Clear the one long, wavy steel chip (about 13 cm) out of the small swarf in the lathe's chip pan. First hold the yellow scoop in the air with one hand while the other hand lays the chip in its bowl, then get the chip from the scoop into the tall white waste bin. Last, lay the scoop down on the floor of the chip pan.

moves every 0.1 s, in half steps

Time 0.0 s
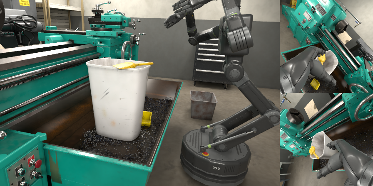C519 R559497670475535410416539539096t515488623i521606624m504606625r487607622l472604602e624533742 L556478562447533578575477562096t515512623i521394624m504394625r487393622l472396602e611517492

R500498502 L500498502
R500502502 L500502502
R500512502e504506508 L500510502e494514504
R500524502e505514512 L498522502e486526505
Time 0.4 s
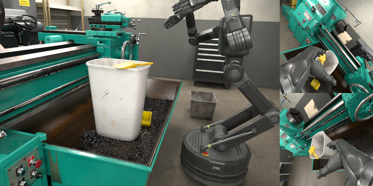C519 R559499670475535410416539539096t515488623i521606624m504606625r487607622l472604602e625533742 L555480562446533578575477562096t515512623i521394624m504394625r487393622l472396602e610519492

R498534504e501524514 L498532504e482538505
R498540504e497532514 L498540504e482544507
R498552502500500498500e497542514 L498550504500500498500e480556507
R498556502e499546512 L498554502e477560509
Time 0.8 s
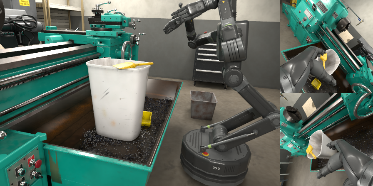C519 R559510670475535410417539539096t515488623i521606624m504606625r487607622l472604602e625541745 L555491563447534578575476562096t515512623i521394624m504394625r487393622l472396602e606529493

R498550502e497544512 L498550502e479558509
R500546502498500500500e493544510 L498546502e482552507
R500542502e489542509 L500542502498500500500e482546505
R500542502e487542509 L500540502e480544505
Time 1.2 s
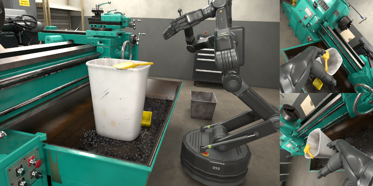C519 R558519670475534410417540538096t515488623i521606624m504606625r487607622l472604602e623550748 L554500563447534578575477562096t515512623i521394624m504394625r487393622l472396602e602541495

R502544502e485544509 L500542502e480546505
R502542502e483544509 L500542502e480546505
R500544500e481544509 L500544502e480548505
R500542500e481544509 L502542500e480546505
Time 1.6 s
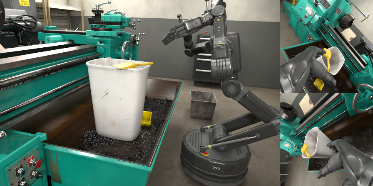C519 R558529671475535410417540539096t515488623i521606624m504606625r487607622l472604602e620560750 L554510563447534577575477562096t515512623i521394624m504394625r487393622l472396602e597551496

R502542502e481544509 L502540500e480544505
R502540502e479542509 L502538502e480540505
R502544500e477544509 L502542502e478544505
R502540500e475542509 L502542500e478544505
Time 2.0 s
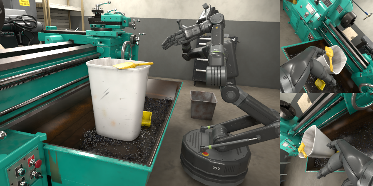C519 R558538671475535410417540539096t515488623i521606624m504606625r487607622l472604602e616570752 L554519563447534577575477562096t515512623i521394624m504394625r487393622l472396602e593561497

R504540500e475542509 L504542500e478544505
R504538500e473542508 L504538500e480540505
R506538500e473540508 L506536500e480538503
R506532500e469534510 L506532500e482534503
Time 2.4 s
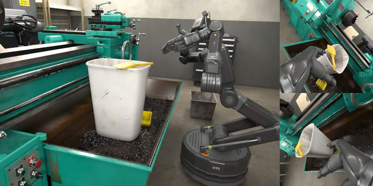C519 R558548671475535410417540539096t515488623i521606624m504606625r487607622l472604602e610579754 L554529563447534577575477562096t515512623i521394624m504394625r487393622l472396602e588570498

R506522500e463528508 L508524500e486526501
R506510498502500502500e474514504 L508512498502500502500
R508498498e490502503 L510500499
R508494498500498502500
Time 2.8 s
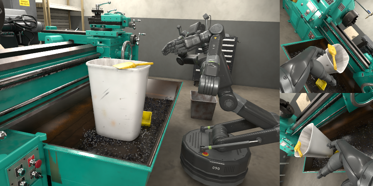C519 R559550670474535410416538539096t515488623i521606624m504606625r487607622l472604602e605581755 L555531562446533578575477562096t515512623i521394624m504394625r487393622l472396602e586573498

hold
hold
hold
hold
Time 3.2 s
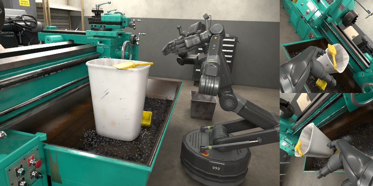C519 R559550670475535410416539538096t515488623i521606624m504606625r487607622l472604602e605582755 L555531562446533578575477562096t515512623i521394624m504394625r487393622l472396602e586573498

Ri499500500m500495500r500499500
Ri497500500m500471496r500482501l500495503
Ri495500500m501447477r501452490l503467506
Ri495500500m502447460r502438461l507440489
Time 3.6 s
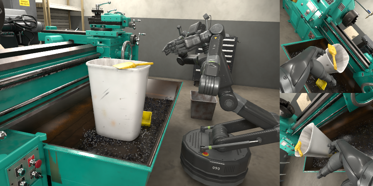C519 R559550670475535410416539538087t515488623i518605624m504575620r488585622l473594607e605582755 L555531562446533578575477562096t515512623i521394624m504394625r487393622l472396602e586573498

Rm502469455r502456449l507443460
Rm501489471r501482461l502470455
Rm500499489r501498481l500495471
Rm500499497l501501489
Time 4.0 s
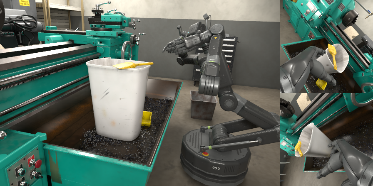C519 R559550670475535410416539538072t515488623i515605624m506544576r490540571l478539564e605582755 L555531562446533578575477562096t515512623i521394624m504394625r487393622l472396602e586573498

Rr500500495l501500495
R500504496502500500500t500503501i500497501l501500497 L500498502496502502500
R497514488506500498500 L496498506492506502500
R490532473514498495500t500505501i500489501 L487496511486514501500t500495501i500505501m500506500r500506500l500504502
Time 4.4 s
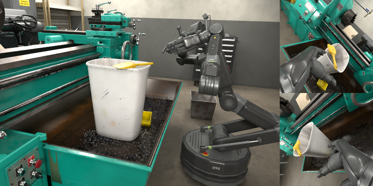C519 R559552669475537410416538539069t515490624i515603624m506543575r490540566l479539560e604582755 L555531563448535578577479561096t515512623i521394624m504394625r487393622l472396602e586573498

R481552455522496493500t500509501i500486499 L479494519476522503500t500489501i500511501m500511500r500511500l500508504
R474572440529494492500t500512500i500487495 L470494524468526506500t500489501i500512501m500512500r500512500l500508504
R472582432531492490500t500511497i500488488 L468496526466530506500t500487500i500512500m500512500r500512500
R472588430533494490500t500510492i501488484 L466498528464532506500t500488500i500511500m500512500r500512500l501506503
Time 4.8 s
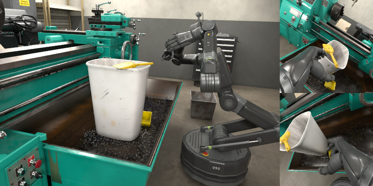C519 R554567657482555418417536542047t515502624i515585620m506543575r490540566l479539560e592581747 L549531567462551577587493548077t515499624i521408626m504407625r488407622l472404606e587569498

R474584434533494492500t500512484i501489488 L466498526466532506500t500488500i500511500m500512500r500512500l501510503
R476586436532494494500t500510485i501490494 L466498528465532508500t500488500i500511500m500512500r500512500l500511502
R474592436532494494500t501511490i501491499 L464500528463534508500i500503500m500501500r500505500l500509501
R474594438530494494500t501511496i501495500 L464502528465534508500t500501500i500501500m500501500l500501500
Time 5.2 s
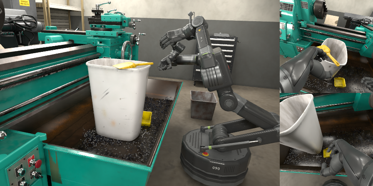C519 R547590642490576436416528547024t516518607i517570608m506543575r490540566l479539560e578581733 L540533573479572566597508522050t515484624i521420626m504419625r488420622l472417609e589562498

R476596440530494496500t501510499i500495500 L464504528465534508500t500498500i500503500m500503500r500502500l500504500
R475598442528494498500t500503499i500497500 L464506528465534508500t500491499i500507499m500505499l500504500
R475600444528494500500e466510436 L464506528465534510500t500499500i500502500m500502500l500501500
R477602449526492500500t500499500e470498440 L464508526467536510500t500494500i500504500m500502500l500501500
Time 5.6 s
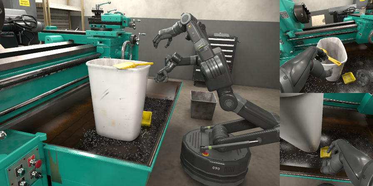C519 R542613630494588453414520547016t517523606i517567608m506543575r490540566l479539560e570584718 L533535578490586550599516493043t515481624i521424625m504422625r488422622l472419609e589551499

R477602453524490501500t500503500e474504440 L462510526467538510500t500503500i500498500m500501500
R475608454524490501500t500501500e480522437 L460514526465538510500i500499500m500501500
R475608456522488501500t500502499i500497499m500500499l500500499 L462514526467536512500
R476606458522488501500t501502500i500500499m500501500l501500500 L466512524469534512500
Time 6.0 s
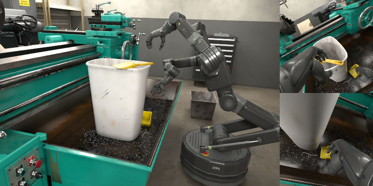C519 R536637620497595469410511542014t517526606i517566607m506543574r490540566l479539559e565588705 L524539583495596529591517462044t515483624i521423625m504423625r488422622l472420609e586540504

R476608458522486503500i500498499l501500500e502564434 L468514524471534512500
R474608460520486503500i500501500e518590437 L466516524471534512500
R474606464518486503500i500501501e526590441 L464516524469536510500
R476602470516488503500e529578446 L464516524469536512500
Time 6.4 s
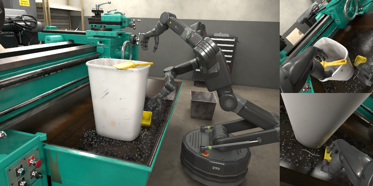C519 R531660612497599484406503534013t518527606i518567608m506544574r490540566l479539559e568603691 L516543586492599508576511436045t515483624i521423625m504423625r488422622l472420609e581532510

R477598479512490503500e533572452 L464518524471536512500
R477590487508492502500e530556462 L467516522471536512500
R480576495504496502500 L471516522473534510500
R484556501 L477512519477528509500
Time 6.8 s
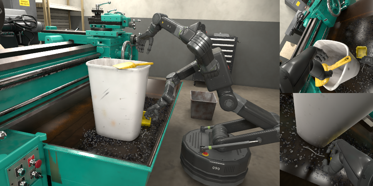C519 R526677610497599490404500529013t518527606i518567608m506544574r490540566l479539559e574614683 L509546590485599492559502419045t515483624i521423625m504423625r488422622l472420609e575526517

R490536505 L485508511486518505500
R496520504 L494502506492510504500
R500506502500500500500
hold
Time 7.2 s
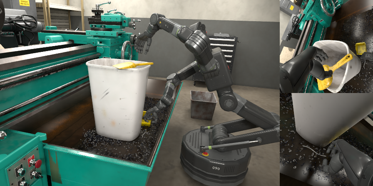C519 R525683610497599490404500529013t518527606i518567608m506544574r490540566l479539559e575616682 L506548591482597486551497414045t515483624i521423625m504423625r488422622l472420609e572524520

hold
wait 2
R502494502 L504496502
L506494502
hold
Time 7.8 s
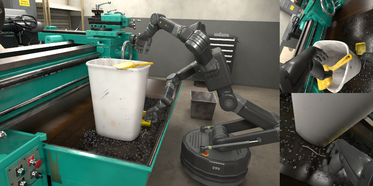C519 R525682610497599490404500529013t518527606i518567608m506544574r490540566l479539559e575616682 L506547591482597487551498414045t515483624i521423625m504423625r488422622l472420609e573524520

hold
L502498502
R500498500
R498504500 L500504502
R496512502t500502500i500498500 L500512500t500498500i500503500m500503500r500503500l500502500
R490526505t500503499i500497499m500500499e513520489 L496526498t500497500i500502500m500501500r500505500l500505500
